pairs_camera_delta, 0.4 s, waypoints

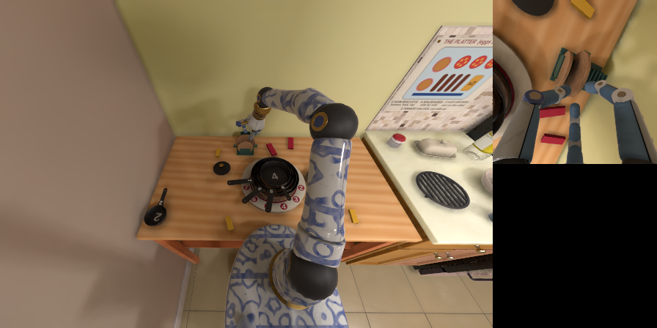R 19 -154 847, -23 39 89, 10 -90 43, 30, tips 0 -15 146, 23 13 147, -23 13 147. Base. Head 0 52. Camera 707, 0 -62 -78

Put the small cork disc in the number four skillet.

position x=-6 y=-8 z=+6 rotation rx=+1.3 ry=-1.6 rz=-1.4 grip=-1 thumb thumb_x=+0 thumb_y=+0 thumb_z=+0 index index_x=+0 index_y=+0 index_z=+0 middle middle_x=+0 middle_y=+0 middle_z=+0 | base forward=+0 left=+1 turn_left=+0.0
